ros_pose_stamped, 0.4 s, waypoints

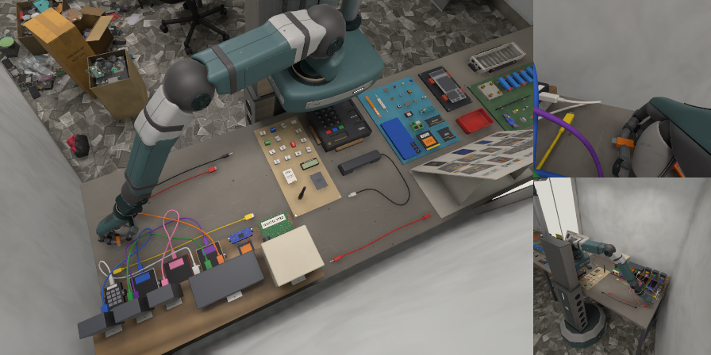R 225 -701 797, 40 -13 -91, -32 -95 0, 0, tips 13 37 104, 19 57 109, 7 46 63. Base. Camera 520 -355 1690, -33 18 -93, 40 92 3
pose: {position: {x: 0.2251, y: -0.7015, z: 0.7973}, orientation: {x: 0.963, y: -0.159, z: 0.214, w: 0.034}}
gripper: {position: 0.0000}
thumb: {thumb_x: 0.0128, thumb_y: 0.0368, thumb_z: 0.1038}
index: {index_x: 0.0189, index_y: 0.0575, index_z: 0.1091}
middle: {middle_x: 0.0066, middle_y: 0.0457, middle_z: 0.0626}
base: {forward: 0.0000, left: 0.0000, turn_left: 0.000}

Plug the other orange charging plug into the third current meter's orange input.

pose: {position: {x: 0.2252, y: -0.7015, z: 0.7974}, orientation: {x: 0.963, y: -0.159, z: 0.213, w: 0.034}}
gripper: {position: 0.0142}
thumb: {thumb_x: 0.0152, thumb_y: 0.0255, thumb_z: 0.1066}
index: {index_x: 0.0173, index_y: 0.0680, index_z: 0.1073}
middle: {middle_x: 0.0066, middle_y: 0.0447, middle_z: 0.0681}
